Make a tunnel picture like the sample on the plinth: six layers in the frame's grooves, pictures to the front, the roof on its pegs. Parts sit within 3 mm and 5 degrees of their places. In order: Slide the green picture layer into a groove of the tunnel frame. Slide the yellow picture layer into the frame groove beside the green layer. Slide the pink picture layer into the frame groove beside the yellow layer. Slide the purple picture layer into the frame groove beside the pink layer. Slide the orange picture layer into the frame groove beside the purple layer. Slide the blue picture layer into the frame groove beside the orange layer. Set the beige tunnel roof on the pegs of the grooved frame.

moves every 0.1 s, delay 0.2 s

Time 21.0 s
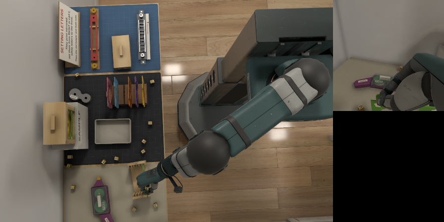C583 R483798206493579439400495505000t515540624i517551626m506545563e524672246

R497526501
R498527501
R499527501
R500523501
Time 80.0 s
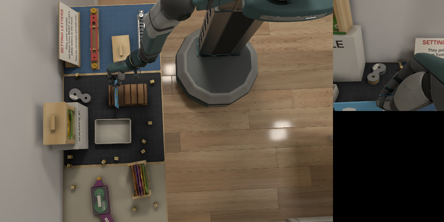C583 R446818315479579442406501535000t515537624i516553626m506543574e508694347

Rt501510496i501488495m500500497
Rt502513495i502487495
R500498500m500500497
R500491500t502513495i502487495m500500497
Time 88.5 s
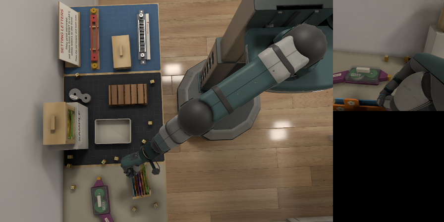C583 R465818220493577437401500511000t516539624i517551625m506545563e520696268

R500488500t500497500i499503500
R500487500t500495500i499505500
R499488500t500484500i498519499m500499505
R496486497503498501500t500487500i499516499m500499504
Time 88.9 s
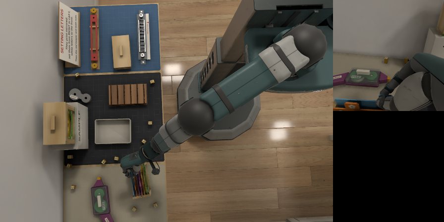C583 R465815221493577437401500512000t515537624i517553626m506545563e520693268

R492484494506496501500t500492500i499511500m500499508
R488489491508494501500
R485497489510492501500m500501504
R484501488511491501500m500500502
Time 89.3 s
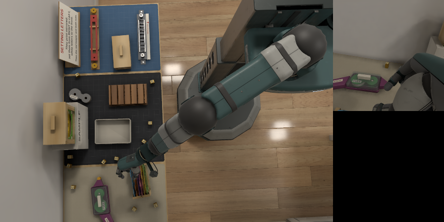C583 R462809219495580441400499508017t515524624i515569625m506543569e520687268

R484502489510492501500m500500502
R488501492508494500500m500500502
R492501495505496500500m500500502
R496500498503498501500
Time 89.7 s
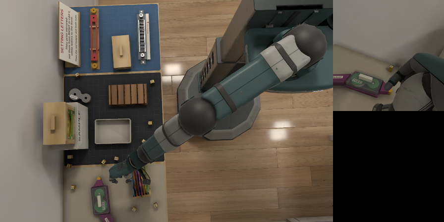C583 R456810215500588453400497495017t515524624i515569626m506543572e521688268

R499500499501499501500
hold
hold
hold
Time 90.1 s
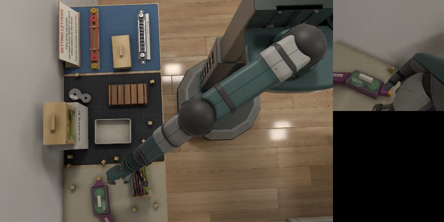C583 R455810214501590456400497492017t515524624i515569625m506543574e521689268

B496500500
B489500500
B481500500
B474500500
R500499502 B467500500
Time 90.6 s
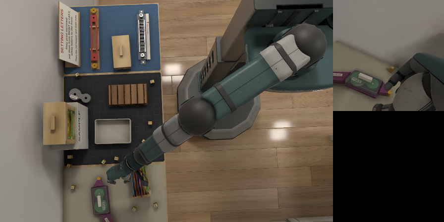C583 R455810215501590456400497492017t515524624i515569625m506543574e521689270

B459500500
B453500500
R500499501 B447500500
B442500500
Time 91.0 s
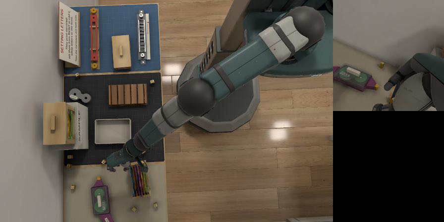C583 R454810229501590456400497492017t515524624i515569625m506543574e520689283

B437500500
B433500500
B430500499
B428500499
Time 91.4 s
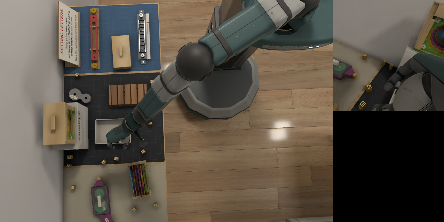C583 R453810253501590456400497492017t515524624i515569625m506543574e519689307

B426500500
B426500500
B426500500
B427500500
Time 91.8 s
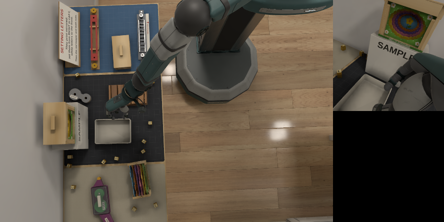C583 R452810284501590456400497492017t515524624i515569625m506543574e518689337

B429500500
B432500500
B435500500
B439500500
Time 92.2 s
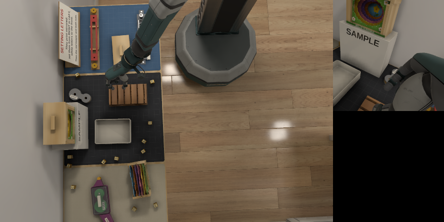C583 R451810315501590456400497492017t515524624i515569625m506543574e517689368

B445500499
B451500499
B456500500
B463500500
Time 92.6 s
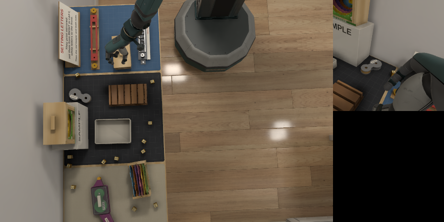C583 R450810341501590456400497492017t515524624i515569625m506543574e516689394

B470500500
B478500500
B485500500
hold
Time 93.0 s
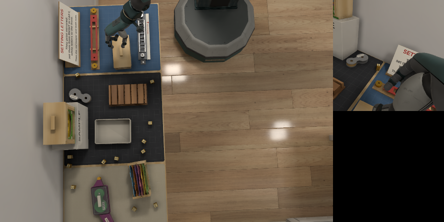C583 R449810357501590456400497492017t515524624i515569625m506543574e515689410

hold
hold
hold
hold
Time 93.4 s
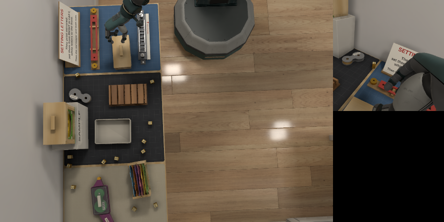C583 R449810361501590456400497492017t515524624i515569625m506543574e515689414

R500509500
R501521498
R501532496500500500500
R501536496
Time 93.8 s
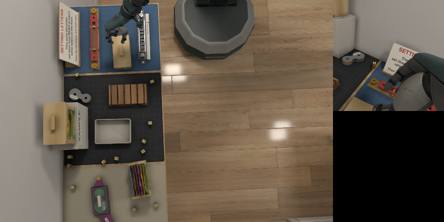C583 R449811360501590456400497492017t515524624i515569625m506543574e515691414

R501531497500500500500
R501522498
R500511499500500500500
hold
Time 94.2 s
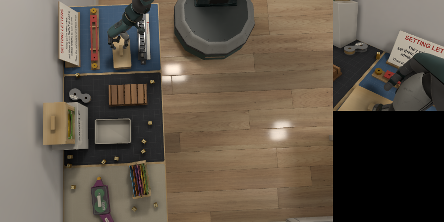C583 R449825359501590456400498492017t515524624i515569625m506543574e516705414

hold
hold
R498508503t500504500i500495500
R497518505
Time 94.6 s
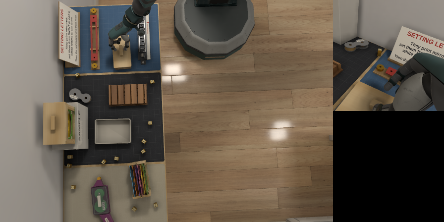C583 R449827359502590456400498492017t515524624i515569625m506543574e516708414

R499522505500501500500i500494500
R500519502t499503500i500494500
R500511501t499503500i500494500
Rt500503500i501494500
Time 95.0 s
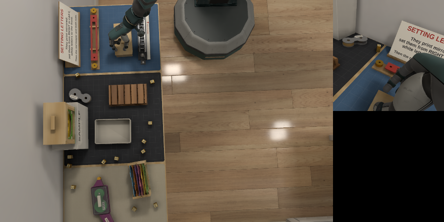C583 R449833360501590456400498493011t516528624i515565626m506543574e517715415

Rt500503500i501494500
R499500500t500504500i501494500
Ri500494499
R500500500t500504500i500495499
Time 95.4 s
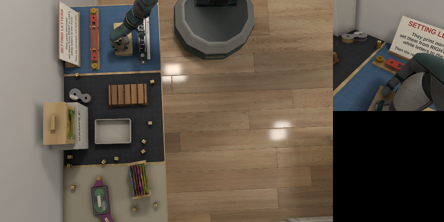C583 R449836360501590456400498493005t515531624i516558626m506543574e518718416

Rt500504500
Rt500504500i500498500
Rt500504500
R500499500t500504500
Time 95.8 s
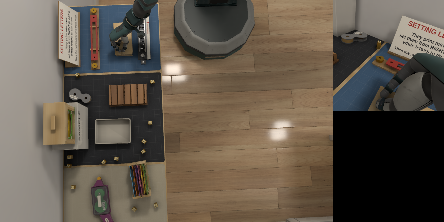C583 R449836360501590456400498493000t515535624i517552625m506543574e518718416

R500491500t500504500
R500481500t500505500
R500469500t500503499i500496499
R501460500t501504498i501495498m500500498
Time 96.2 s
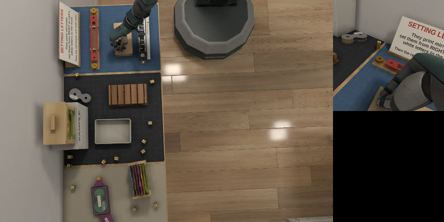C583 R449835360501590456400498493000t515539625i517552626m506543574e517717416

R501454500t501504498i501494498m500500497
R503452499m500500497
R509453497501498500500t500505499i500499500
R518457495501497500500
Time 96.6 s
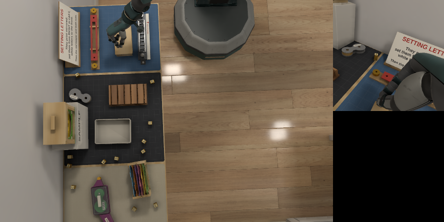C583 R449819360501590456400497493000t515538624i517549625m506543572e515699414

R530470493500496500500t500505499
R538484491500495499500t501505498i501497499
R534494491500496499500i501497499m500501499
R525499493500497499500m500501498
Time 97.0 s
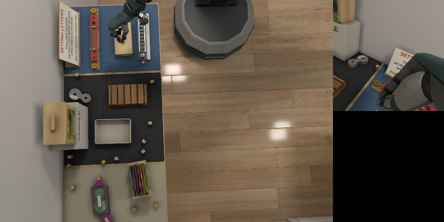C583 R456802359502590456401497489000t515539625i517550625m506543571e517680413

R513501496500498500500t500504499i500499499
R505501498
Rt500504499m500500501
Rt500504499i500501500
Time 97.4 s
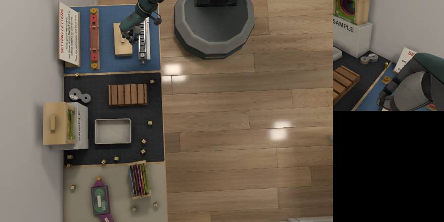C583 R466801357504590456401497485000t515538624i517549625m506544569e520675410

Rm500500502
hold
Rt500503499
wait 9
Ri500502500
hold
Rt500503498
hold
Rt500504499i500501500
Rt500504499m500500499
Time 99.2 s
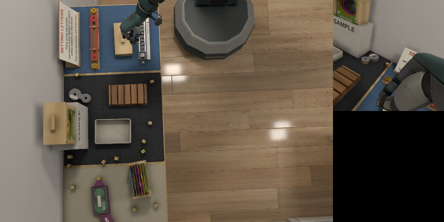C583 R467801356504590456401497484000t515537624i518549625m506544571e521675410

R498504503t500503499i500503500
R493513509501501500500t500495500i499511502m500499501
R488521515502502500500t500487500i498522503m500499503
R484527518502503500500t500485500i498523502m500500504
R482530521502503500500i498519500
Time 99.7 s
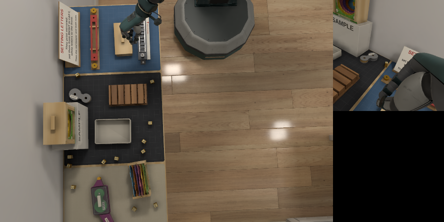C583 R466803358504590457401497485000t515537624i518550625m506544570e520677410

R482531522502503500500t500495500
R482530523502503500500t500499500i499502498
R482531523502503500500
R483528521502503500500t500501500
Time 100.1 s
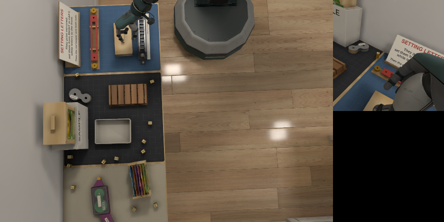C583 R459815366503591460401498489021t515523624i515572627m506544574e515689414

R486522517501503501500
R491513511
R496506506t500501500
hold
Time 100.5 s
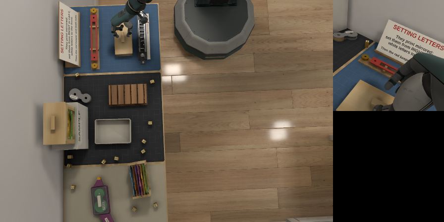C583 R452827374501592462400498493020t515523624i515571626m506544574e512700418

hold
hold
R500508500t500503500i500495500
R499516501
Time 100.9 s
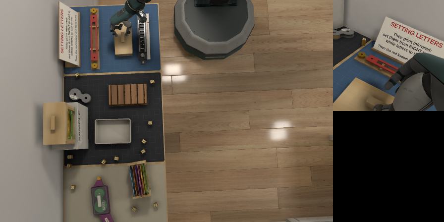C583 R451828376500592462400498494019t515524624i515571626m506544574e512702419

R500519501t500503500i500495500
R500517501t500503500i500495500
R500510500t500503500i500495500
R500503500500500500500t500503500i500495500
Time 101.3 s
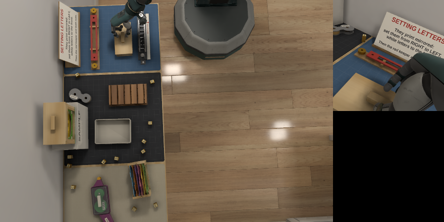C583 R450834376500592462400498494014t515527624i515567626m506544574e513708420

Rt500503500i501495500
Rt500503500i501495500
Rt500503500i501495500
Rt500498501i501494500
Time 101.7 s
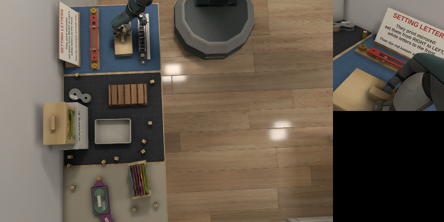C583 R451836376500593462400498494008t515530624i515561626m506544574e513711420

Rt500501500i500497499
Rt501507498i501493497m500500498
Rt501513496i501490495m500500497
R500499500t501514496i502488495m500500497
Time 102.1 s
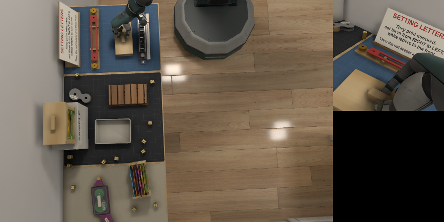C583 R450836376500592462400498494005t515530625i516557626m506544574e513711420

R500491500m500500497
R500481500i502487496m500500497
R500469500m500500497
R500459500m500500497
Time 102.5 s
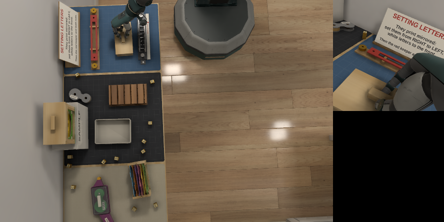C583 R451835376500592462400498494003t515532624i516556625m506544571e513709420

R500453499
R502452498m500500497
R508453495500498500500
R515456491501497500500
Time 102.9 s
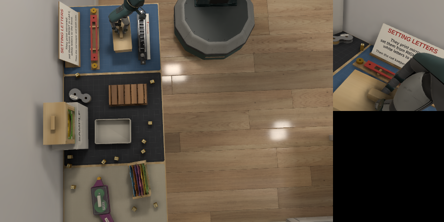C583 R450819376500592462400498494003t515532624i516556626m506544567e511693419

R526469485501495499500m500500497
R534484481500494499500
R531495483500495500500
R522499487500496500500
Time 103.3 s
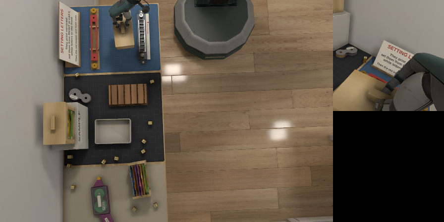C583 R457802373502593462401498490003t515532624i516556626m507544565e515675418

R512500493
hold
hold
R500500499500500500500
